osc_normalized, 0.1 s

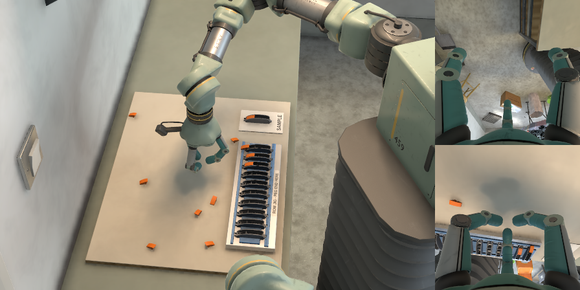R 411 -363 882, 1 3 -100, -69 -72 -2, 19, tips 0 -18 133, 15 9 133, -15 8 132. L 523 292 1105, 0 0 -100, 0 -100 0, 142, tips 0 82 147, 71 -41 147, -71 -41 147. Base. Camera 722 750 2113, -21 -67 -71, -95 31 -1

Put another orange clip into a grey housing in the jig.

[0.169, -0.036, -0.013, -0.008, 0.006, 0.033, 0.73, 0.000, 0.000, 0.000, 0.000, 0.000, 0.000, 0.000, 0.000, 0.000, 0.000, 0.000, 0.000, 0.000, 0.000, 0.000, -1.00, 0.000, 0.000, 0.000, 0.000, 0.000, 0.000, 0.000, 0.000, 0.000, 0.000, 0.000, 0.000]
